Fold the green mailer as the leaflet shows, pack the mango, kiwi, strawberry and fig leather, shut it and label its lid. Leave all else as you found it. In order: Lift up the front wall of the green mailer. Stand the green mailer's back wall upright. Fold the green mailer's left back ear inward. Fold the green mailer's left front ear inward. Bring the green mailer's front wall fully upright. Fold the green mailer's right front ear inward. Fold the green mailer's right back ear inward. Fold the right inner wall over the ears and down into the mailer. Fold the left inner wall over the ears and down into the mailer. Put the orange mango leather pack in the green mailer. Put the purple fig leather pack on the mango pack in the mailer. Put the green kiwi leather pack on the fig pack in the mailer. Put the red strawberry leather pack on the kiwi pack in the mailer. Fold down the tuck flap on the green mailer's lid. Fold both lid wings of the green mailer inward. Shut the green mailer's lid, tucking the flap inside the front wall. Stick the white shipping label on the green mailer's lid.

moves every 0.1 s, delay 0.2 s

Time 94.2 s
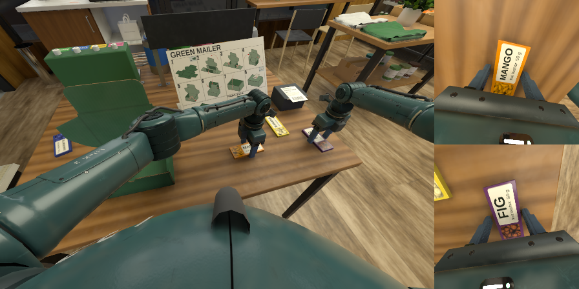C550 R606629368500600500594500534062e612551296 L533630356500600500532500405065e474563312 E503550

L500500500500500500497
R500500500500500500497
L500500500500500500497
R500500500500500500497
L500500500500500500497
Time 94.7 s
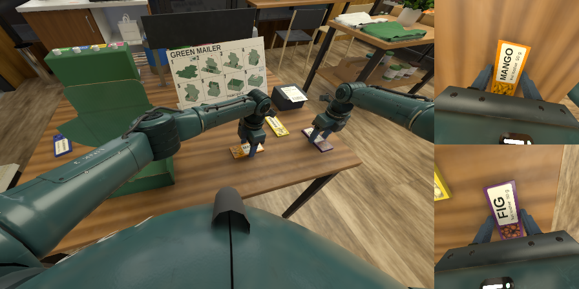C550 R606629368500600500594500534057e612551296 L533630356500600500532500405059e474563312 E503550

R500500500500500500497
L500500500500500500497
hold
R500500500500500500497 L500500500500500500497
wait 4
R500499500 L500499500
hold
hold
hold
R500492500 L499493500e497493504
R500483500 L499483500
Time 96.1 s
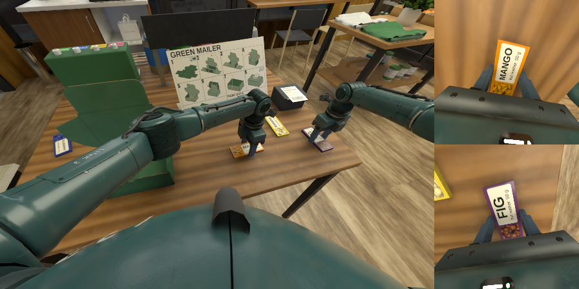C550 R606629368500600500594500534054e612551296 L533629356500600500532500405054e473563312 E503550

R500467500 L499467500
R499458499 L497456500
R499469500 L483456501500501500500
L467463501500502500500
R500500500 L458472500500504500500
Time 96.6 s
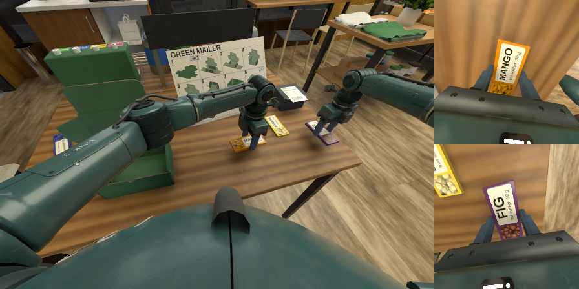C550 R606617368500600500594500534054e615545294 L533617356500600500532500405054e470557315 E503550

L457477496500505500500
L458483488499505500500e453494503
L458488480499503500500e452498499
L459494473500502501500e451503494
L461498468
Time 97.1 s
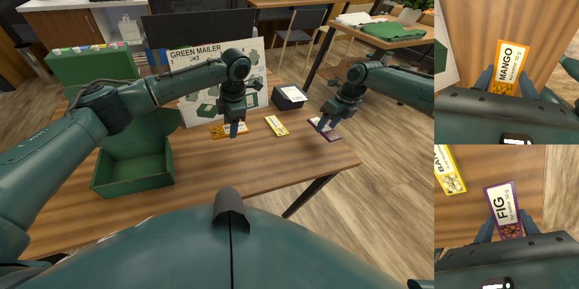C550 R606614368500600500594500534054e615544294 L512601354501600500525500403054e446553319 E503550

L462500465
L462501465
L459502470
L456502476
L453503482
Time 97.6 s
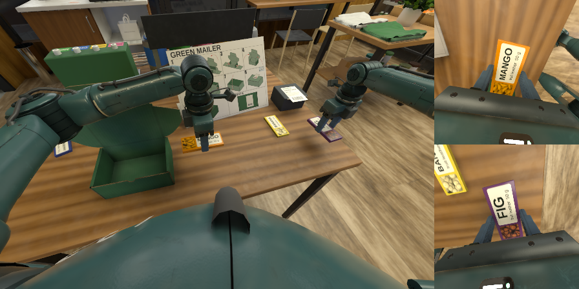C550 R606614368500600500594500534054e615544294 L491600337500600501524501403054e421555313 E503550

L451503487
L450503490
L448503492
L448502493e461487462
L448502493
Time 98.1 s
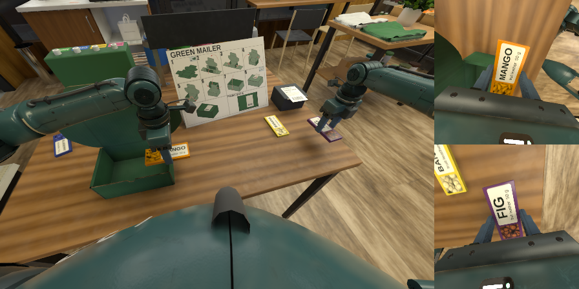C550 R606614368500600500594500534054e615544294 L466601327500600500524500403054e397555298 E503550

L448502493
L453505495
L476516502
L500529509
L508537509
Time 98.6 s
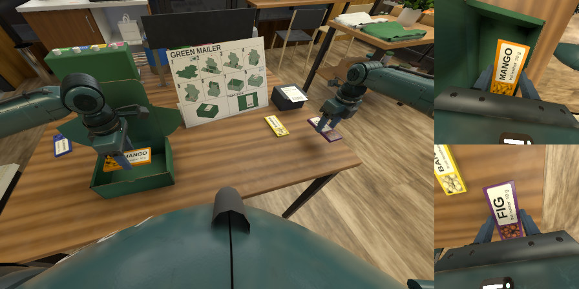C550 R606614368500600500594500534054e615544294 L438602323500600500524500403054e379548277 E503550

L504539505
L501538501
L501535500
L501524500
L500514500500499500517
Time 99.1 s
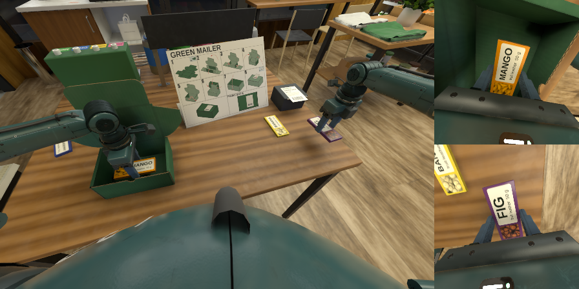C550 R606614368500600500594500534054e615544294 L438621326500600500524500403054e382555279 E503550

hold
L500501500500500500500
hold
hold
hold
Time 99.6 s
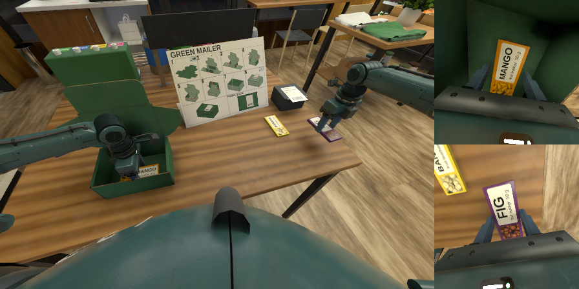C550 R606614368500600500594500534054e615544294 L439628326500600500524500403071e383558279 E503550

R500494500 L500482499
R500488500e501492501 L500464499
R500479500e502488500 L500457498
R500475500e502487498 L499459497e495484498
R500482499 L494463492e493482493
L490469486
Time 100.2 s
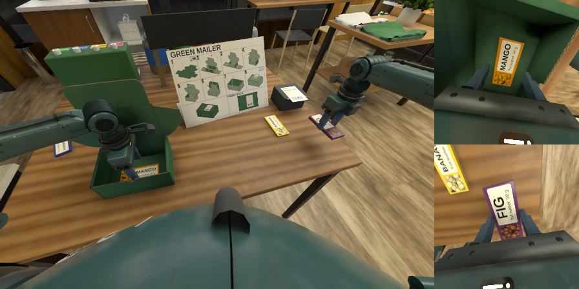C550 R606609368500600500594500534054e616541294 L439616326500600500524500403071e381554278 E503550

R500500500 L483477478
L483481472
L505481473
L529481479
L526487488
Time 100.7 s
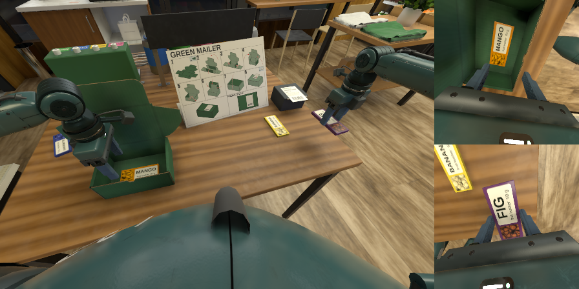C550 R606605368500600500594500534054e616539294 L433601318500600500524500403071e375545268 E503550

hold
L500500499500500500500
hold
hold
B499504504
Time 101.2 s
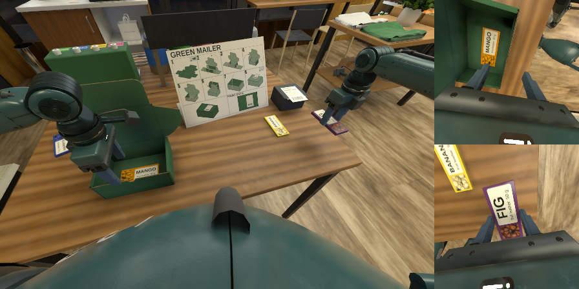C550 R606605368500600500594500534054e616539294 L441595311500600500524500403071e377545272 E503550

B497510510
B494516518
L499500500 B492521524
B491526530
B489531534
